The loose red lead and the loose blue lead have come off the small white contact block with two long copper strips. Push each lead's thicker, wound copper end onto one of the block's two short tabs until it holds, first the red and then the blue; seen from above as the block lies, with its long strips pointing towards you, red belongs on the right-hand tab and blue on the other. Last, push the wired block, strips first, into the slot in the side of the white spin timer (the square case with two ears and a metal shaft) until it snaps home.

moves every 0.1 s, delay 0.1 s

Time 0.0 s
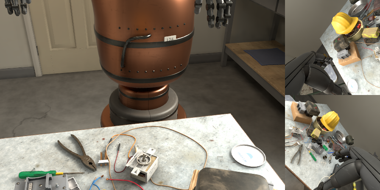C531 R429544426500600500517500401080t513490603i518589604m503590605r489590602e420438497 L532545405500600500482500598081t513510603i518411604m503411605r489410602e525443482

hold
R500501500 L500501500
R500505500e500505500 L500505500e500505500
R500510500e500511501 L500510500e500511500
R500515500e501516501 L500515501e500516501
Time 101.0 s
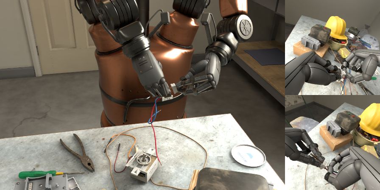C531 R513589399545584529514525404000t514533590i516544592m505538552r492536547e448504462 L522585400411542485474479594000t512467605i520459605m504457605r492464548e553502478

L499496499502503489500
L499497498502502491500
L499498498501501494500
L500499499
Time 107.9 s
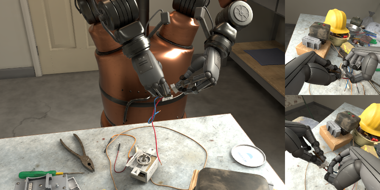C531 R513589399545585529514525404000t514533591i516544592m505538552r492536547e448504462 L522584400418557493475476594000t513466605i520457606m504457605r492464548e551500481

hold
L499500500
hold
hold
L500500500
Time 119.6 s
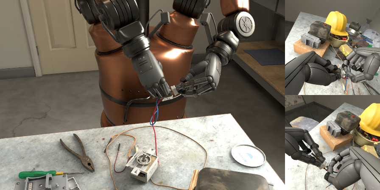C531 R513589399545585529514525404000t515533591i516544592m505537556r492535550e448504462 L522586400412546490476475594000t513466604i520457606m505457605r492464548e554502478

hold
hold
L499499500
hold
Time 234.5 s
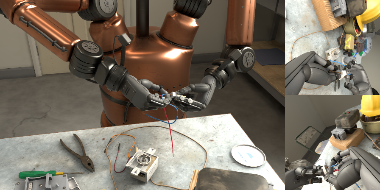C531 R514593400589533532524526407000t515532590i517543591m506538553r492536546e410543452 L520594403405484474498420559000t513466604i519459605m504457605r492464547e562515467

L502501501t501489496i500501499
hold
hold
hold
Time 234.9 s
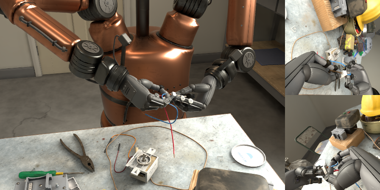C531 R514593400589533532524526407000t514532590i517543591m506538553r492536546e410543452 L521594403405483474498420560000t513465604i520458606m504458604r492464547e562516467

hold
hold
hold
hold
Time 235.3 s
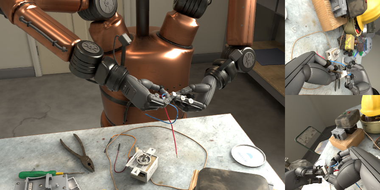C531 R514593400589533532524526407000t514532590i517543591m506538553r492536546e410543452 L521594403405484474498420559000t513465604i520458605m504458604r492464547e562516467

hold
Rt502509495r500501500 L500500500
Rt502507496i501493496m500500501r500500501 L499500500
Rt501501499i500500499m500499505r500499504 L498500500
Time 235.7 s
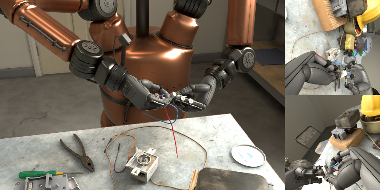C531 R514593400589533532524526406000t514532590i516543591m506538553r492536547e410543452 L520594403405484474498420559000t513465604i520458605m504458604r492464547e562516467

Rt501496500i499507500m500499507r500497506
Rt500494501i499509501m500499505r500497506 Lt499489496m501505498
Rt500494501i498509501m499500507r500499505
Rt500497501i499505501m499500506r500500504 Lt499493497m501503498
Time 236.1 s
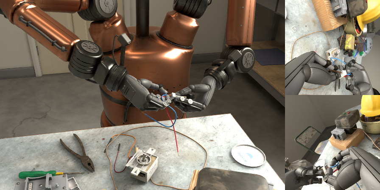C531 R513593400589533532524526406002t515528590i515550591m506536558r492533553e410543452 L520595403405484474498420559000t513465604i520458606m505458605r492464547e562516467

Rt500499500i500501500m499501506 Lr500500501
Rm500501504
Rm500501503 Lt499492497m499504498
hold
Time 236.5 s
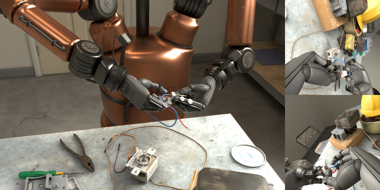C531 R514593400589533532524526406006t515526590i515553592m505537564r492533556e410543452 L520595403405484474498420559000t513466604i520458605m506457604r492464548e562516467

Rm500500501 Lt499491497
hold
hold
Rm501500500 Lt499491497
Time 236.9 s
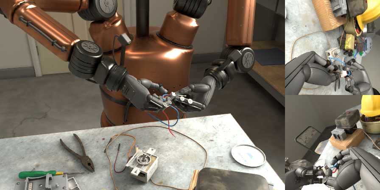C531 R514593400589533532524526406006t515526590i515552592m505537565r492533556e410543452 L520594403405484474498420559000t513466604i520458605m505457604r492464548e562516467

Rm500500499 Lr500500499
Rm500500499 Lm500505498
Rm500500498 Lt499490497
L500499501
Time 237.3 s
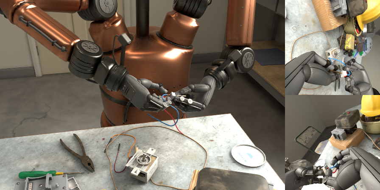C531 R514593400589533532524526407005t515526590i515552592m505537563r492533556e410543452 L520594403405484474498420559000t513466604i520458605m505457605r492464547e562516467

Lt499490496
Rm500499499 L500499500m500505497
Lt499490496
hold
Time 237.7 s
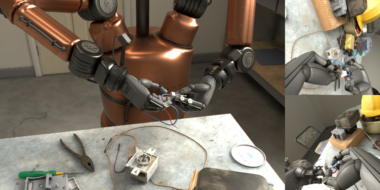C531 R514593400589533532524526407005t515526590i515552592m505537562r492533556e410543452 L520594403405484474498420559000t513465604i520458606m505457605r492464547e562516467

hold
Rm500500501
hold
hold
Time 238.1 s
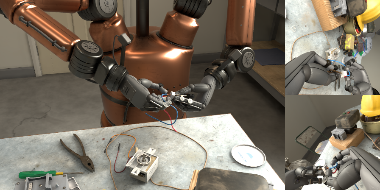C531 R514593400589533532524526407005t515527590i515552592m505536562r492533556e410543452 L520594403405484474498420559000t513465604i520457606m505457605r492464547e562516467

hold
hold
hold
hold
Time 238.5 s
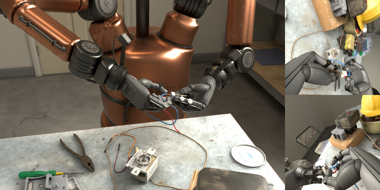C531 R514593400589533532524526407005t515527590i515552592m505536562r492533556e410543452 L520594403405484474498420559000t513465604i520457606m505457604r492464547e562516467

hold
hold
Rm499501501
hold
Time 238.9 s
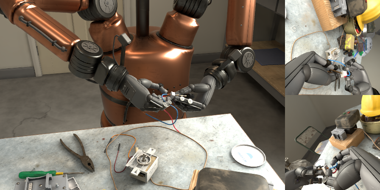C531 R514593400589533532524526407005t515527590i515552592m505536562r492533556e410543452 L520594403405484474498420559000t513465604i520457606m505457604r492464547e562516467

hold
hold
hold
hold
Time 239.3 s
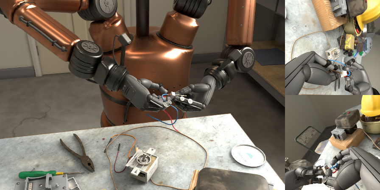C531 R514593400589533532524526407005t515527590i515552592m504537563r492533556e410543452 L520594403405484474498420559000t513465604i520457606m505458604r492464547e562516467

hold
hold
Rm501500500
hold
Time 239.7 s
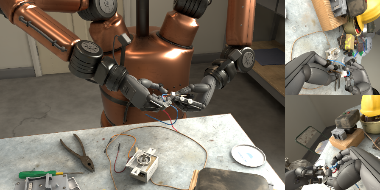C531 R514593400589533532524526407005t515527590i515552592m504537563r492533556e410543452 L520594403405484474498420559000t513465604i520457606m505458604r492464547e562516467

hold
R497499499
R494498499
R492497498
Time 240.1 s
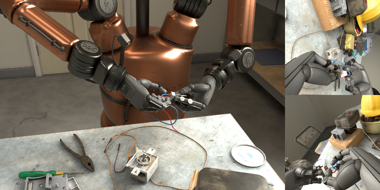C531 R513592400589533532524526407005t515527590i515552592m505537563r492533556e410543452 L520594403405484474498420559000t513465604i520457606m505458604r492464547e562516467

R491497498
R490497497 Li499505498m500502500
R490497497 Lt502491497
R491497497 Lt502491497
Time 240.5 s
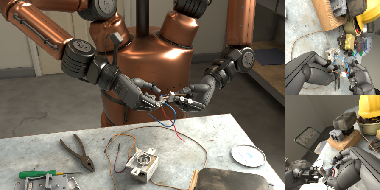C531 R509591399589533532524526406005t515527590i515552592m505537563r492533556e408542454 L520594403405484474498420559000t511464604i521458606m505459604r492464547e562516467

R492498498
R495499499
Lt501493498i499502499m500501499
R500499500 Lr500500501
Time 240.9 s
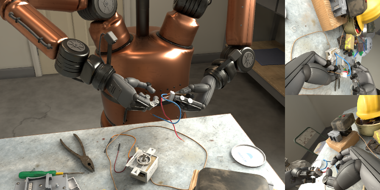C531 R506591398589533532524526406005t515527590i515552592m505537563r492533556e407542455 L520594403405484474498420559000t512465604i521459605m505459604r492464547e562516467

hold
hold
hold
hold
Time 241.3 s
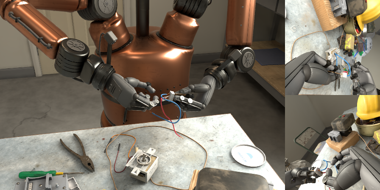C531 R506591398589533532524526407005t515527590i515552592m505537563r492533556e407542455 L520594403405484474498420559000t512465604i521458605m505459604r492464548e562516467

hold
hold
hold
hold
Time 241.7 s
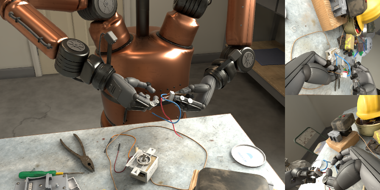C531 R506591398589533532524526407005t515527590i515552592m505537563r492533556e407542455 L520594403405484474498420559000t512465604i521458605m505459604r492464548e562516467

hold
R496498500496500501500
R493495499492500503500
R491492500488500505500
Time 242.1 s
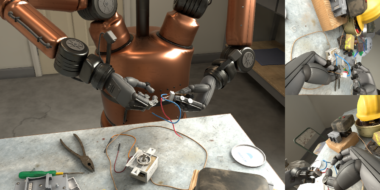C531 R505590398588536531523523406005t515527590i515552592m505537563r492533556e406542456 L520594403405484474498420559000t512465604i521458605m505459604r492464548e562516467

R492491502485500506500
R494492504483500506500
R495491504483500506500
R496492504484500506500
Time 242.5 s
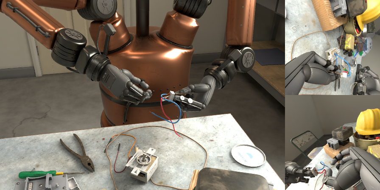C531 R502587398585549521522503403005t515527590i515552592m505537563r492533556e403539460 L520594403405484474498420559000t512465604i521458605m505459604r492464548e562516467

R497492504485500506500
R498493503487500505500
R498495503491500503500
R499498502495500502500
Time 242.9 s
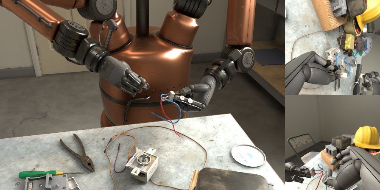C531 R500584399580560509523484404005t515527590i515552592m505537563r492533556e401536464 L520594403405484474498420559000t512465604i521458605m505459604r492464548e562516467

hold
hold
R500499500
Rt500497504i499504505
Rt500488511i497515512
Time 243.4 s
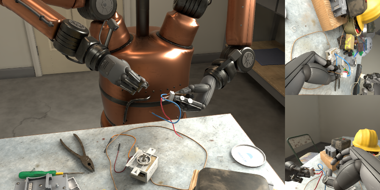C531 R500584399579560508523483404006t515526591i515553593m505537563r492533556e401536464 L520594403405484474498420559000t512465604i521458605m505459604r492464548e562516467

Rt500474514i497528513
Rt501467509i499529507
Rt499475503i500522500
Rt498485499i501511498
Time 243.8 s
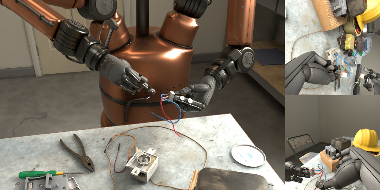C531 R500584399579560508523483404047t515499605i512581605m505537563r492533556e401536464 L520594403405484474498420559000t512465604i521458605m505459604r492464548e562516467

hold
hold
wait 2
R501500501497500501500t500505501i500491502 L499499500503500501500
R502499502494500502500t500512501i500483501 L499499500506501502500
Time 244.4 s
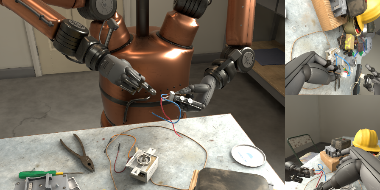C531 R500584399579561508523482404061t513489603i513589604m505537563r492533556e401536464 L520594403405484474498419559000t512465604i521458605m505459604r492464548e562515467

R502498504492500503500t500514501i500484501 L499499499508502503500
R503498504491500504500t500513500i500488500 L500500499510502503500
R503499504490500504500t500512500i500488500 L500500499512502504500
R504499504490499504500t500513500i500494500 L499499498512502504500
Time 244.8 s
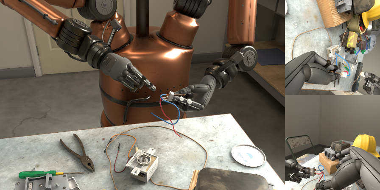C531 R501584400577564501524474407039t513503605i513572605m505537563r492533556e401535465 L520594403405483474502413550000t512465604i521458606m505459604r492464548e562515467

R503498504490499504500t500506500i500495500 L499500499512503504500e495501497
R504498505490499505500t500503500i500497500 L499499499511503504500
R503499505490500505500t500502500 L499499499511502504500
R504499505489500504500t500499500i499500500 L499500499511502503500
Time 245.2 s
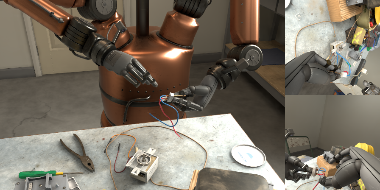C531 R503583402571569491528460413025t513513605i513564605m505537563r492533556e402533465 L519594402405481475510406532000t512465604i521458606m505459604r492464548e561516466

R504498504489499504500t500504499i500495499m500500499r500500499 L499500499511502503500
R504499504490499504500t500502500i499500500r500501500 L499499499512502504500
R504499504490500504500t500506499i501494499r500500499 L499499499512503504500
R504500504490500504500t500501500i500502500r500500501 L499499498511503504500
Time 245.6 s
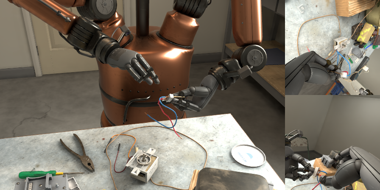C531 R504583403567571480531449420021t513515604i512561605m506537562r492534555e403532464 L519594401405481474516402514000t512465604i521458606m505459604r492464548e560518464

R505503501491500504500i500502500m500500501 L499499498510502504500
R507505500492499504500 L500500499510502503500
R507507499493499503500 L500500499509502503500
R506506498495500502500 L500499499507501502500
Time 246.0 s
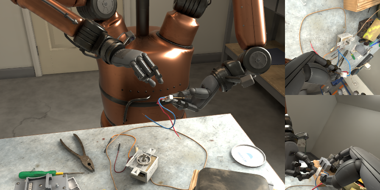C531 R506584404564572472534441427020t513517604i513563605m506537562r492533556e405532462 L519594401405480474521402500000t512465604i521458606m505459604r492464548e559519463

R505506497496500502500r500500499 L500499500506501502500
R504504498497500501500 L499499500504501502500
R502502499
hold
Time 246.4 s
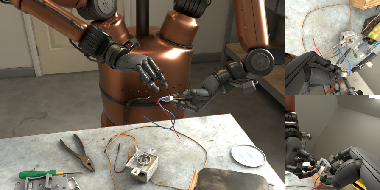C531 R508587402562572467536438431021t513516604i513563605m506537563r492534555e407535458 L518594400406479474524403491000t512465604i521458606m505459604r492464548e559521462

L500499501500500500500
hold
hold
L500500500
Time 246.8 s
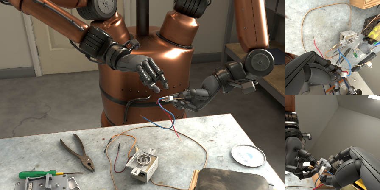C531 R508587402562572467536438431021t513516604i513563605m506537563r492534555e407535458 L518594400406479474524403490000t512465604i521458606m505459604r492464548e559521462

hold
R501500500
R504503498
R507507496
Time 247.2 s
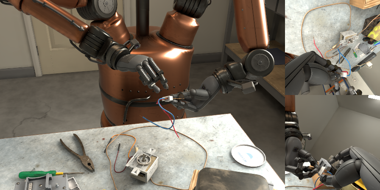C531 R509587402562572468536438431021t513516604i513563605m506537563r492534555e407535458 L518594400406479474524403490000t512465604i521458606m505459604r492464548e559521462

R508510495
R507509495
R506507496
R505505497
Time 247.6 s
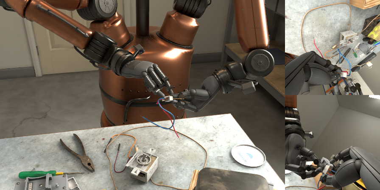C531 R512591400562572468536438431021t513516604i513563605m506537563r492534555e410539454 L518594400406479474524403490000t512465604i521458606m505459604r492464548e559521462

R503503499
R501501500
hold
hold
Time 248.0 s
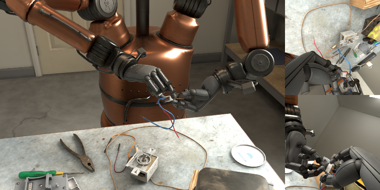C531 R513592399562572468536438431021t513516604i513563605m506537563r492534555e410540453 L518594400406479474524403490000t512465604i521458606m505459604r492464548e559521462

Rt500504500i500496500
R500500499
hold
Rt500503500i500496500
Rt500503500i500496500
hold
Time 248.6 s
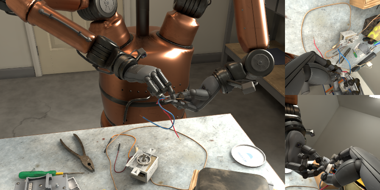C531 R513593399562572468536438431015t513520604i513559605m506537563r492534555e411540453 L518594400406479474524403490000t512465604i521458606m505459604r492464548e559521462

Rt499503500i500496500
Rt499503500i500500501
Rt499500500i500499500
Rt501503499i501495499m500500498r500500499
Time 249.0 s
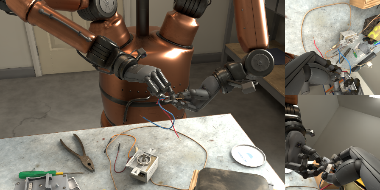C531 R513593399562572468536438431012t513523604i513557606m506537563r492534555e411540453 L518594400406479474524403490000t512465604i521458606m505459604r492464548e559521462

Rt501502499i501495498m500500497r500500498
Rt501505499i501495499
Ri500496499m500500497r500500498
Rr500500498
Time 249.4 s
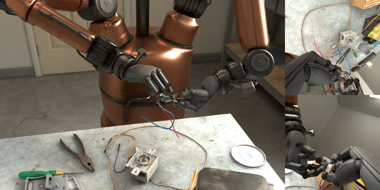C531 R513593399562572468536438431011t513523604i513555605m506537560r492534553e411540453 L518594400406479474524403490000t512465604i521458606m505459604r492464548e559521462

Rm500500498
Rr500501499
hold
Lt501495498i499502499
L500501501t500498500i500501500m500501500
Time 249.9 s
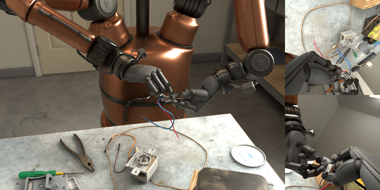C531 R513593399562572468536438431010t513523604i513556605m506537558r492534552e411540453 L518594400406479474524403490000t512465604i521458606m505459604r492464548e559521462

Lt500501500i500499500m500499500
L500501501t500503500i500496501m500496500
Lt500505499i501493501m500494500
Lt501513499i500484500m500485500r500501503
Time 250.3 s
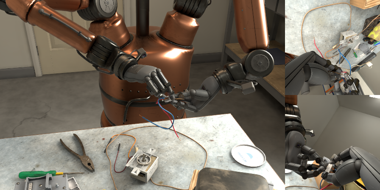C531 R513593399562572468536438431011t513523604i513555605m506537558r492534552e411540453 L518594400406479474524403490000t512466605i521458606m505458604r492464548e559521462

Lt501513500i500482499m500484501r500501504
Lt501507500i499487499m500486501r500501505
Li499497499m500491501r500501505
R500499501 Li499503500m500495501
